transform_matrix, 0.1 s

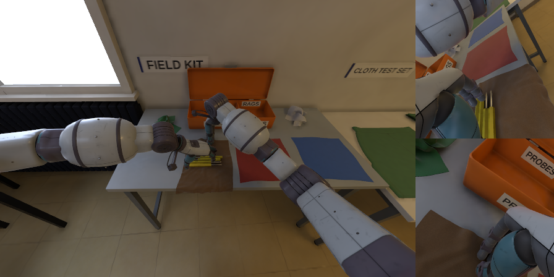R 776 -12 844, -39 1 -92, 92 1 -39, 5, tips 22 45 153, 30 70 155, 6 71 155. L 609 37 879, 16 1 -99, -36 93 -5, 104, tips 21 4 153, 30 -120 155, 6 -120 155. Base. Head 0 45. Camera 195 0 1449, 71 0 -71, 0 -100 0
right matrix: -0.007 0.922 -0.388 0.776 1.000 0.012 0.012 -0.012 0.016 -0.388 -0.921 0.844; gripper: 0.005; thumb: 0.022 0.045 0.153; index: 0.030 0.070 0.155; middle: 0.006 0.071 0.155
left matrix: -0.921 -0.356 0.161 0.609 -0.359 0.933 0.011 0.037 -0.154 -0.048 -0.987 0.879; gripper: 0.104; thumb: 0.021 0.004 0.153; index: 0.030 -0.120 0.155; middle: 0.006 -0.120 0.155
base: 0.000 0.000 0.000
head: 0.001 0.786

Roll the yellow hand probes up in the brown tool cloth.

right matrix: -0.006 0.921 -0.391 0.776 1.000 0.011 0.010 -0.012 0.013 -0.390 -0.921 0.841; gripper: 0.008; index: 0.031 0.077 0.157
left matrix: -0.925 -0.339 0.169 0.616 -0.343 0.939 0.008 0.035 -0.162 -0.051 -0.986 0.879; gripper: 0.103
